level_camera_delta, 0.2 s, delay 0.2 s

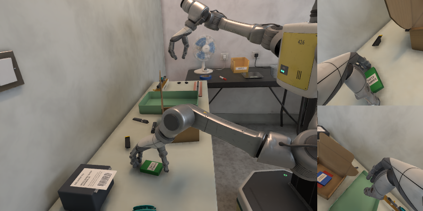R 97 152 1037, 0 100 0, -100 0 1, 24, tips 15 31 135, 25 71 135, 6 71 135, -11 72 131. L -63 456 565, -2 100 1, 92 2 -39, 97, tips 9 6 134, 25 -107 136, 7 -108 135, -11 -109 131. Base. Camera 1257, -3 38 93, 100 9 0

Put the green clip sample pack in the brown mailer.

R500500500500500500499t500500500i500500500m500500500r500500500 L500502500500500500490t501495500i500504500m500507500r500506500 B500500500
